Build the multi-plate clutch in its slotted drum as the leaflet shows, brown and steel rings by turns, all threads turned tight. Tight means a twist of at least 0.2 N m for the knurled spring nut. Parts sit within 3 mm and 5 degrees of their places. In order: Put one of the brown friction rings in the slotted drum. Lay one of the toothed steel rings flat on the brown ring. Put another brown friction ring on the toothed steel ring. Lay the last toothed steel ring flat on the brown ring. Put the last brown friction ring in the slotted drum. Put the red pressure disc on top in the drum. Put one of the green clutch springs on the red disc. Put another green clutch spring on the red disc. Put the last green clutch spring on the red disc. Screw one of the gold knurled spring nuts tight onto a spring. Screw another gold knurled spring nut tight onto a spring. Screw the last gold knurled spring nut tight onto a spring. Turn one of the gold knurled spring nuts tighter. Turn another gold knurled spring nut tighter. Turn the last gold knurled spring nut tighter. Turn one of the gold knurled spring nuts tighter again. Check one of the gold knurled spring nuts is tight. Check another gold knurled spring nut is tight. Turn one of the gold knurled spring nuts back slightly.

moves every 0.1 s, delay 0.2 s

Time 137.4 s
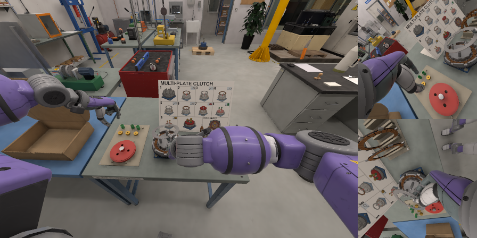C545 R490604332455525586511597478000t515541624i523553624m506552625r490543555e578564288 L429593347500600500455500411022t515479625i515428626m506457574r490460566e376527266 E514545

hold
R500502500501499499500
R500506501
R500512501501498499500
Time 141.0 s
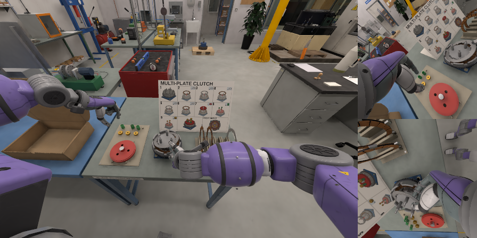C545 R492623331451525583517597481013t514524624i523553624m506551625r490543555e578571284 L429593347500600500455500411022t515479625i515428626m506457574r490460566e376527266 E514545

R509499487498503502500
R513491486496506505500t500499500
R516482487493510508500
R519473488490514511500
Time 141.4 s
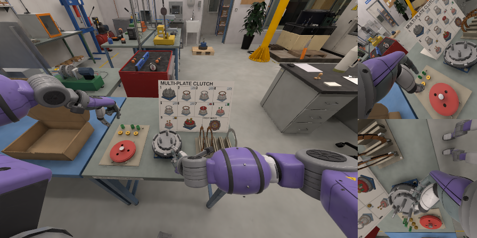C545 R495623325452526584514597478013t514524624i523553624m506552625r490543555e581572281 L429593347500600500455500411022t515479625i515428626m506457574r490460566e376527266 E514545

R519468490489518514500
R519470493488520516500
R517475497487520516500
R515480501486520516500
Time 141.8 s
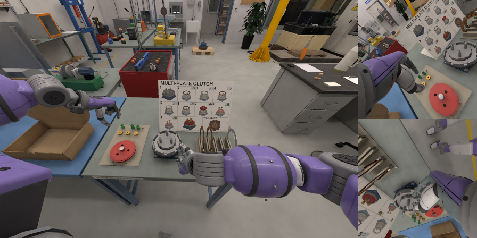C545 R503612321466531589491593464014t513523624i523553624m506552625r490543555e589570277 L429593347500600500455500411022t515479625i515428626m506457574r490460566e376527266 E514545

R513485503487520516500
R512487504487520516500
R512488504487520517500
R513488505487520517500
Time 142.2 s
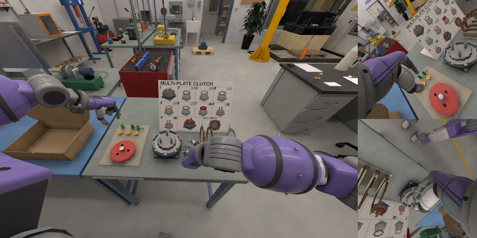C545 R510605321484543589459579455014t513523624i523553624m506552625r490543555e595568273 L429593347500600500455500411022t515479625i515428626m506457574r490460566e376527266 E514545

R513488505487520516500
R513487506486521516500
R513488506486520517500
R513489506487520517500
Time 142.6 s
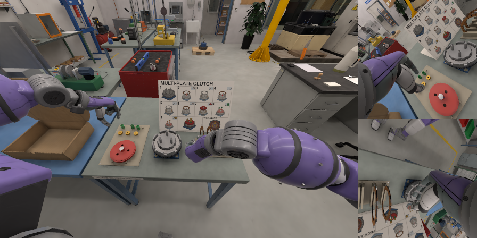C545 R516600322497557582430557458014t513523624i523553624m506552625r490543555e599568269 L429593347500600500455500411022t515479625i515428626m506457574r490460566e376527266 E514545

R513491507487520516500
R513497510487520516500
R513504513487520516500
R512512516488519515500
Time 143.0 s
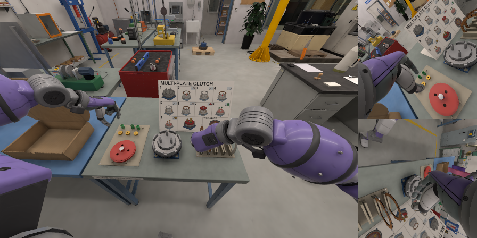C545 R522596325504572569409531473014t513523624i523553624m506552625r490543555e602567265 L429593347500600500455500411022t515479625i515428626m506457574r490460566e376527266 E514545

R511516518489518514500
R509519518490515512500
R506517515493511509500
R503512510496506505500
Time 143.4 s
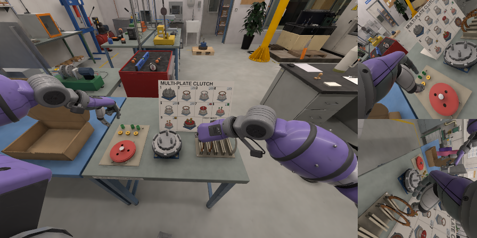C545 R527602331504584555400507496014t513523624i523553624m506552625r490543555e603571261 L429593347500600500455500411022t515479625i515428626m506457574r490460566e376527266 E514545

R501508505499503502500
R501503502500501501500
R501502501
hold
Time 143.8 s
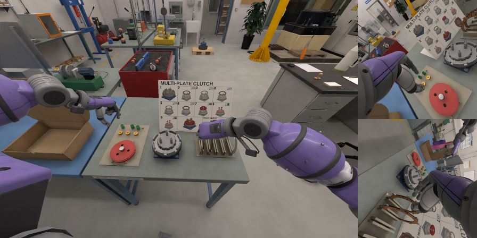C545 R528607334502587550400500504014t513523624i523553624m506552625r490543555e602573260 L429593347500600500455500411022t515479625i515428626m506457574r490460566e376527266 E514545

hold
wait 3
Rt502509500i500508501m500509500r500497510
hold
hold
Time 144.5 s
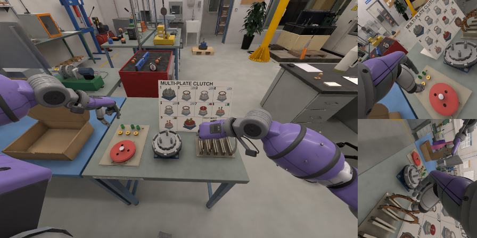C545 R528607334502587550400500504014t513523624i523553624m506552625r490543555e602574260 L429593347500600500455500411022t515479625i515428626m506457574r490460566e376527266 E514545

R500502501r500500503
R500505503
R500508504
R500509505
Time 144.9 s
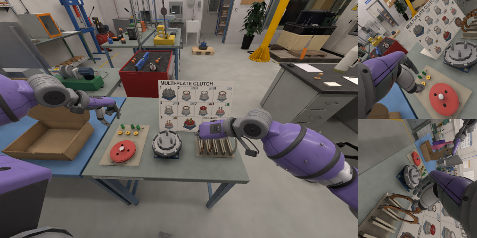C545 R528607335502587550400500504014t515532624i523561625m506561625r490540565e602574260 L429593347500600500455500411022t515479625i515428626m506457574r490460566e376527266 E514545

R499510505
R499509504
R500506503
R500503502
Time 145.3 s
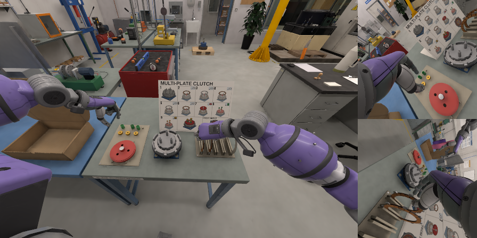C545 R528611337502587550400500504014t515532624i523561625m506561625r490540566e601575261 L429593347499600500455500411022t515479625i515428626m506457574r490460566e376527266 E514545

hold
R500501500
hold
hold
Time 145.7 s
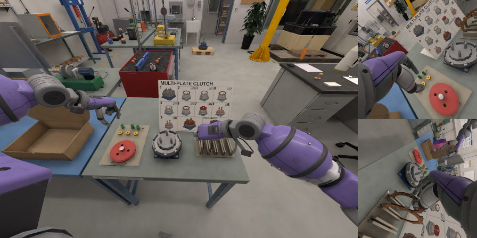C545 R528613337502587550400500504014t515532624i523561625m506561625r490540566e600575261 L429593347500600500455500411022t515479625i515428626m506457574r490460566e376527266 E514545

Rt500504500i500495500m500496500
hold
Ri500494500m500496501
Rt500503501i500494500m500495501
Ri500494500m500495500
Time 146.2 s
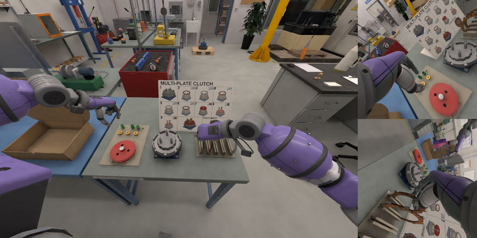C545 R528613337502587550400500504007t515535624i524556626m506557625r490540566e600576261 L429593347500600500455500411022t515479625i515428626m506457574r490460566e376527266 E514545

Rt500504500m500495499
R500497500t500506498i499496498m500497498
R500493500t502519493i497491496m499492496r500501498
R500485500t503529486i496486493m499487492r500500497
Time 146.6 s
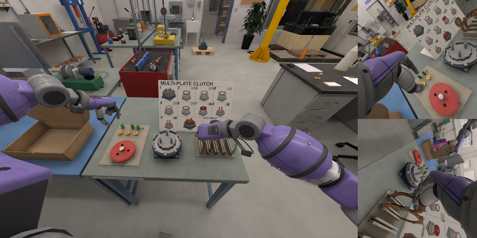C545 R528613337502587550400500504001t515536625i524552626m506553626r490540566e600576261 L429593347500600500455500411022t515479625i515428626m506457574r490460566e376527266 E514545

R500476500t504531484i496484492m498486491r500500497
R498468500501499499500t504531484i496483492m498485491r500500497
R496465499502498498500t504531485r500500497
R490467497503495496500m497486492r500500497
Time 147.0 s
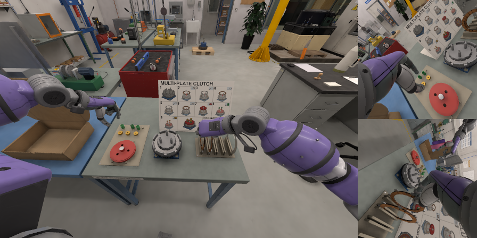C545 R528605337502587550400500504000t515539624i522551625m509551624r490540563e601573262 L429593347500600500455500411022t515479625i515428626m506457574r490460566e376527266 E514545

R485473494505492493500r500501497
R480478493507489491500
R477482491509487489500r500501497
R477487492509486489500
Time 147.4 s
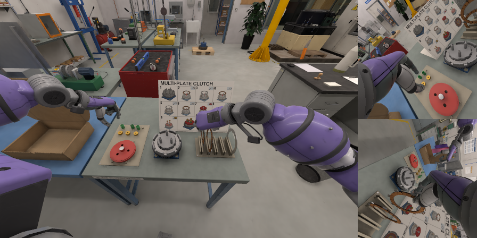C545 R523593336504583555400508496000t515539624i523551626m507552625r490541559e600568267 L429593347499600500455500411022t515479625i515428626m506457574r490460566e376527266 E514545

R479491492509486488500
R482496494509486489500r500501499
R485500495509487489500
R486503495509486489500
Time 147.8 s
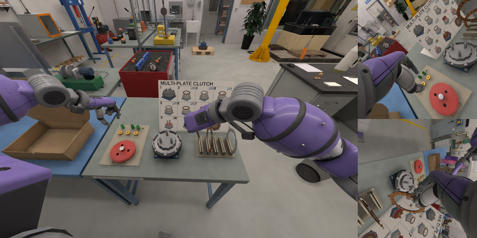C545 R514587333505575566406526478000t515539624i523551626m507552625r490542556e596565275 L429593347499600500455500411022t515479625i515428626m506457574r490460566e376527266 E514545

R486503495510486489500
R486504495510486488500
R486504495509487488500
R487504496509487489500
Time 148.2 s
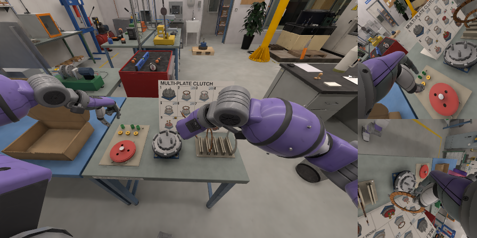C545 R508588332502564577417544465000t515539624i523551626m507552625r490543556e592563279 L429593347499600500455500411022t515479625i515428626m506457574r490460566e376527266 E514545

R487504496509486489500
R488504496509486489500
R487504496509486488500
R489506496510486488500
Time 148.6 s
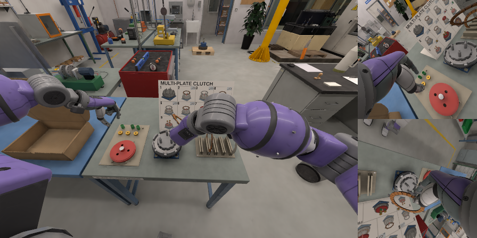C545 R503589330496554584433561458000t515539624i523551626m507552625r490543556e588561283 L429593347499600500455500411022t515479625i515428626m506457574r490460566e376527266 E514545

R490507498510486489500
R492509499509487489500
R493511501509487489500
R495512501509487489500
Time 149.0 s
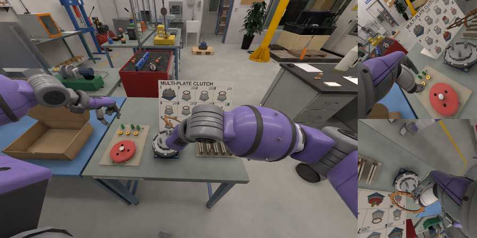C545 R498592329487543589454577456000t515539624i523551626m507552625r490543556e584559286 L429593347499600500455500411022t515479625i515428626m506457574r490460566e376527266 E514545

R495513502509486489500
R495512502509486488500
R495513502509486488500
R495512502509487489500
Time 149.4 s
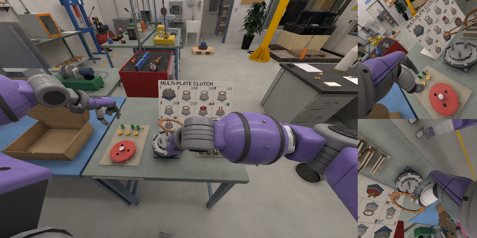C545 R495596330476534591476588460000t515539624i523551626m507552625r490543556e582559288 L429593347499600500455500411022t515479625i515428626m506457574r490460566e376527266 E514545

R495512502509487489500
R495512502509487489500
R496511502508488490500
R497508502506491492500
